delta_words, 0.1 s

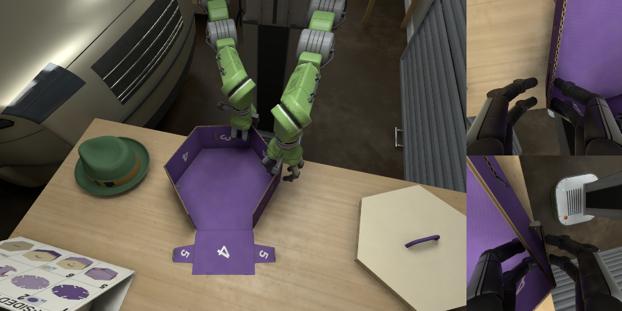R -2 781 611, 7 99 14, 42 -16 89, 14, tips 18 -22 143, 18 8 139, -18 12 140, -18 -6 137. L 103 745 430, 0 100 0, -90 0 44, 25, tips 18 22 146, 18 -18 145, -18 -19 145, -18 21 146. Base. Camera 868, -5 83 55, 100 6 0

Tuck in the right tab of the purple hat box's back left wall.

R left 1 tipaway 0 open 35t501491504i500527508m500521507r500475509 L right 7 up 44 away 5 tipaway 0 open 38t500520501i500478502m500479501r500521501 B500500500
